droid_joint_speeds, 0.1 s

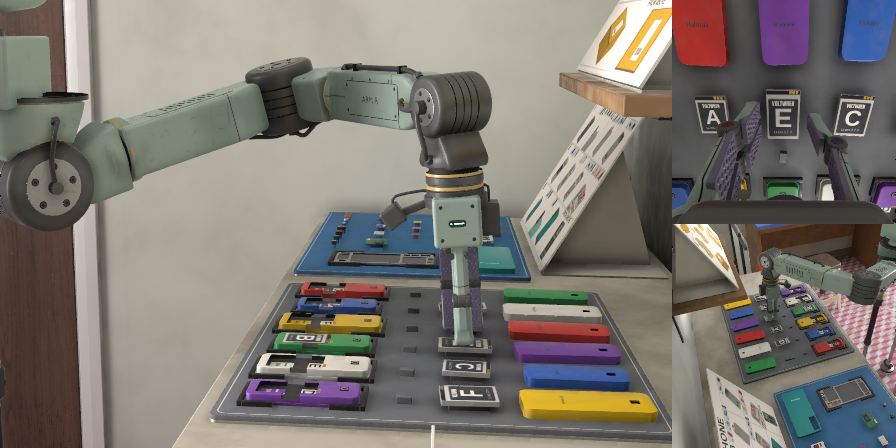R joints -36 105 87 100 -101 -88 -57, 733 -136 47, 8 -1 -100, -13 -99 0, 51. Torso joints 587. Base. Camera 551 -1239 369, 3 98 -19, 100 -3 1

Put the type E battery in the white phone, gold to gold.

[0.00, -0.03, 0.02, 0.02, 0.03, 0.02, -0.01, 0.64, 0.000, 0.000, 0.000, 0.00]
